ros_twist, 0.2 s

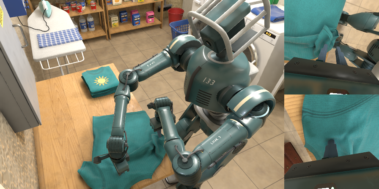R 511 55 14, 1 0 -100, 6 -100 0, 0. L 258 -12 72, -8 0 -100, -100 1 8, 27. Base. Camera 622 536 928, -31 -67 -68, -91 42 0

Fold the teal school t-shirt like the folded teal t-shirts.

right_twist: {linear: {x: 0.000, y: 0.000, z: 0.000}, angular: {x: 0.00, y: 0.00, z: 0.00}}
right_gripper: {position: 0.000}
left_twist: {linear: {x: 0.015, y: -0.040, z: -0.053}, angular: {x: -0.01, y: -0.21, z: 0.00}}
left_gripper: {position: 0.027}
cmd_vel: {linear: {x: 0.000, y: 0.000}, angular: {z: 0.00}}
